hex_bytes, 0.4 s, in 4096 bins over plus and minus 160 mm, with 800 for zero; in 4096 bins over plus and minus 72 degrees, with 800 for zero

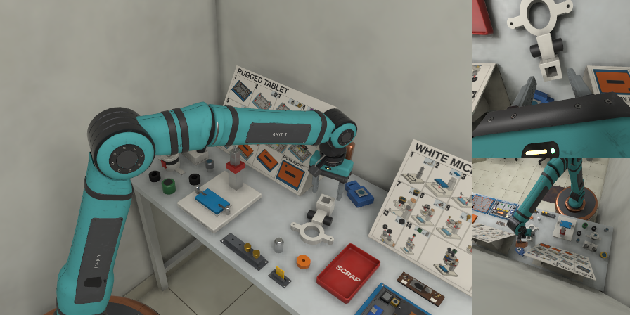R 240 850 901, 0 100 0, -87 0 50, 62. Base. Camera 934, -2 62 78, 100 3 0

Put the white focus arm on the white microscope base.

7FD7F98EC8008008007A6800800800
